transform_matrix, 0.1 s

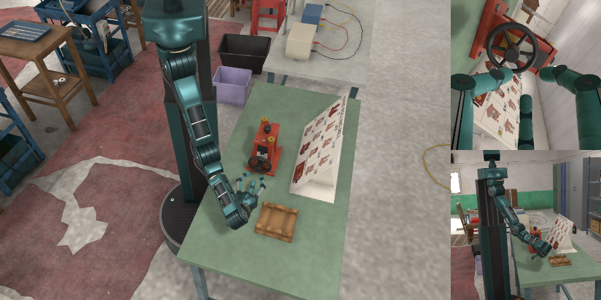R 260 266 108, -94 33 3, 3 -1 100, 40, tips 0 -28 152, 25 14 152, -25 14 152. Base. Camera 1090 164 1233, -66 -1 -75, 1 100 -2
matrix: -0.332 0.026 -0.943 0.260 -0.943 -0.009 0.331 0.266 0.000 1.000 0.027 0.108; gripper: 0.040; thumb: 0.000 -0.028 0.152; index: 0.025 0.014 0.152; middle: -0.025 0.014 0.152
base: 0.000 0.000 0.000

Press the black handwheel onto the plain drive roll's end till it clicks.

done
